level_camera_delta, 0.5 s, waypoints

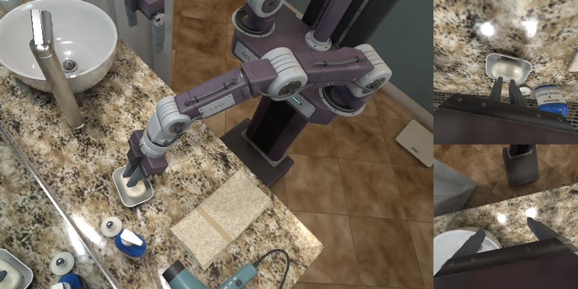R -105 613 676, 0 100 0, 68 0 -73, 110. L -112 777 309, -40 89 -22, 48 0 -88, 18. Camera 847, 14 87 48, 99 -16 0

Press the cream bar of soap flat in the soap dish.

R501500501500500500500 L545429525499500500573
